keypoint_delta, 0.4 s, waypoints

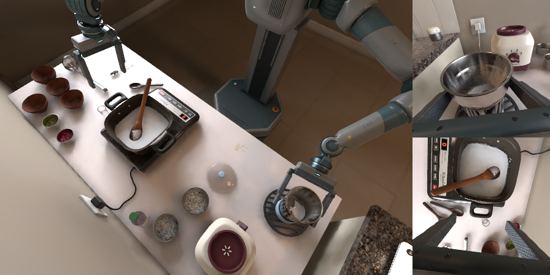R -362 594 564, -11 99 -13, -65 -17 -74, 122. L 317 760 102, -48 41 -78, -85 1 53, 128. Camera 867, 1 89 46, 100 -1 0

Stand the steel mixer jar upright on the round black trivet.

R500500501500500499500500499 L567438607
